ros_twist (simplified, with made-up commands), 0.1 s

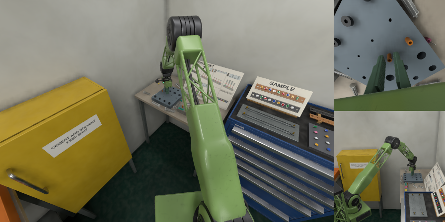R 972 103 40, 0 0 -100, 96 29 0, 19. Base. Head -5 44. Camera 22 187 741, 72 -6 -69, -9 -100 0

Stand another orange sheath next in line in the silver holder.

twist: {linear: {x: -0.001, y: 0.000, z: -0.014}, angular: {x: 0.00, y: 0.00, z: 0.00}}
gripper: {position: 0.019}
cmd_vel: {linear: {x: 0.000, y: 0.000}, angular: {z: 0.00}}
head: {pan: 0.00, tilt: 0.00}
